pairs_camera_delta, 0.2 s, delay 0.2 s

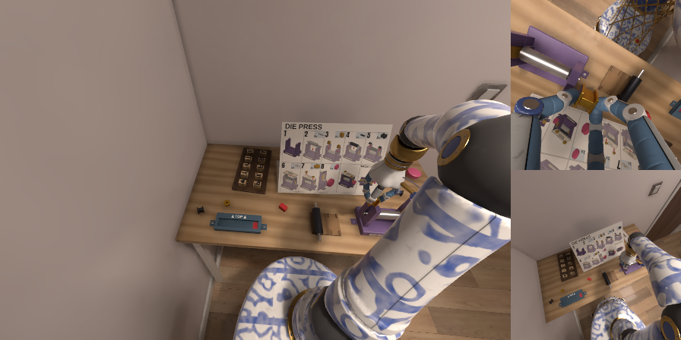R 368 88 652, -5 70 71, -99 -11 4, 15, tips 0 -33 146, 6 3 146, -5 3 146. Base. Camera 744, 0 -65 -76

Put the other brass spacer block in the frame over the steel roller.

position x=+30 y=-2 z=+11 rotation rx=+0.0 ry=-0.9 rz=-1.8 grip=-15 thumb thumb_x=+0 thumb_y=+10 thumb_z=-3 index index_x=-12 index_y=-6 index_z=-8 middle middle_x=+12 middle_y=-7 middle_z=-8 | base forward=+0 left=+0 turn_left=+0.0
